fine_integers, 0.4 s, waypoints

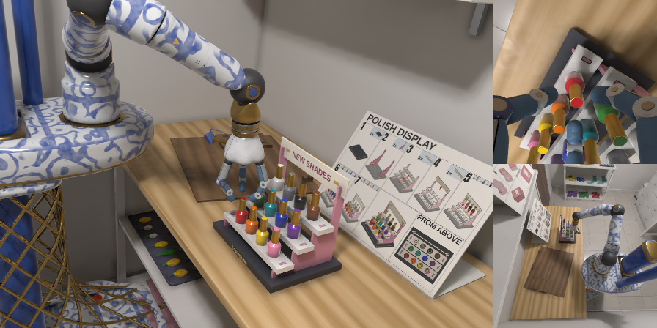R 298 -379 126, 7 1 -100, 100 1 7, 39, tips 0 -28 147, 24 14 147, -24 14 146. Base. Camera -201 -1143 626, 50 76 -42, 86 -51 10
29795,-37851,12582,21834,21970,781,3933,0,-2835,14656,2382,1357,14654,-2360,1358,14625,0,0,0

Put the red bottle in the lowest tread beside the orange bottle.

28274,-38796,16576,19521,24219,667,8924,0,-5275,14667,4588,2665,14669,-4585,2671,14644,4,-2,-2
